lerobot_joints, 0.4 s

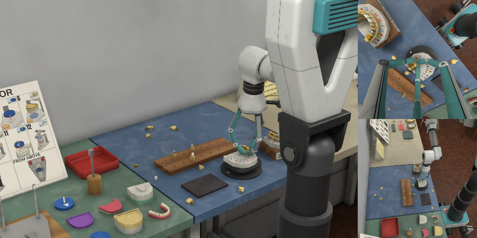R joints 78 49 -124 131 49 -67 -12, 379 -168 57, 7 -3 -100, -28 96 -5, 10, tips 0 -16 199, 4 1 198, -12 8 199. Torso joints 515. Base. Camera -753 878 869, 74 -52 -42, -58 -82 -1
{"j1.pos": 78.4, "j2.pos": 49.2, "j3.pos": -124.4, "j4.pos": 131.3, "j5.pos": 48.7, "j6.pos": -67.0, "j7.pos": -11.9, "grip.pos": 6, "thumb_x.pos": 0.0, "thumb_y.pos": -16.2, "thumb_z.pos": 198.9, "index_x.pos": 3.7, "index_y.pos": 1.5, "index_z.pos": 198.4, "middle_x.pos": -12.0, "middle_y.pos": 7.9, "middle_z.pos": 199.0, "t1.pos": 515.3, "forward.pos": 0.0, "left.pos": 0.0, "turn_left.pos": 0.0}

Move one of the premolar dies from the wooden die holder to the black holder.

{"j1.pos": 78.4, "j2.pos": 49.2, "j3.pos": -124.4, "j4.pos": 131.3, "j5.pos": 48.7, "j6.pos": -67.0, "j7.pos": -11.9, "grip.pos": 16, "thumb_x.pos": 0.0, "thumb_y.pos": -21.2, "thumb_z.pos": 198.9, "index_x.pos": 17.0, "index_y.pos": 9.9, "index_z.pos": 199.4, "middle_x.pos": -17.0, "middle_y.pos": 9.9, "middle_z.pos": 199.0, "t1.pos": 515.3, "forward.pos": 0.0, "left.pos": -0.1, "turn_left.pos": 0.0}
